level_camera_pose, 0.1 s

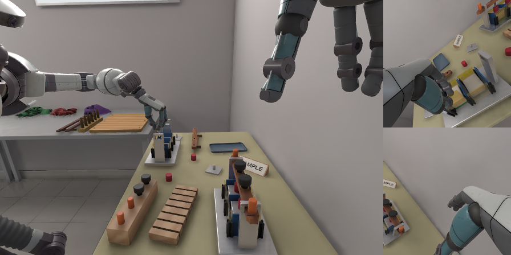R 153 31 247, 0 100 0, 93 0 37, 119, tips 21 -14 152, 30 130 154, 6 130 155. L -182 326 978, 2 100 4, -100 2 7, 0, tips 22 -48 153, 34 -67 154, 9 -67 154. Base. Camera 461, -1 32 95, 100 2 0
R538508312500600500593500537119t500500500i500500500m500500500 L455581494502600504400502507000t500500500i500500500m500500500 B500500500

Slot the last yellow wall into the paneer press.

L455583494t502485495i498506498m499508496
